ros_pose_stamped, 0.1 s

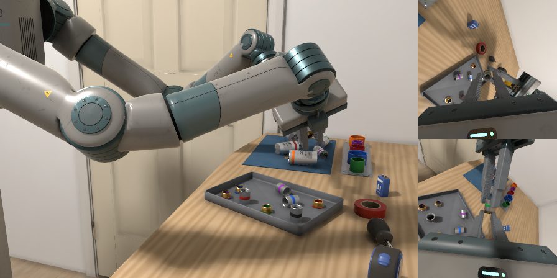R 806 10 142, 10 76 -64, 88 24 42, 21. L 787 40 167, 46 -62 -64, 47 -44 76, 32. Camera 750 -861 376, -18 95 -27, 98 19 0
right_pose: {position: {x: 0.8063, y: 0.0104, z: 0.1417}, orientation: {x: -0.485, y: -0.766, z: -0.383, w: 0.177}}
right_gripper: {position: 0.0212}
left_pose: {position: {x: 0.7865, y: 0.0398, z: 0.1672}, orientation: {x: 0.842, y: 0.333, z: 0.110, w: 0.410}}
left_gripper: {position: 0.0322}

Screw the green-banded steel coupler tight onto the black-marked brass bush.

right_pose: {position: {x: 0.8063, y: 0.0105, z: 0.1419}, orientation: {x: -0.485, y: -0.766, z: -0.383, w: 0.177}}
right_gripper: {position: 0.0004}
left_pose: {position: {x: 0.7859, y: 0.0385, z: 0.1670}, orientation: {x: 0.700, y: 0.576, z: -0.019, w: 0.422}}
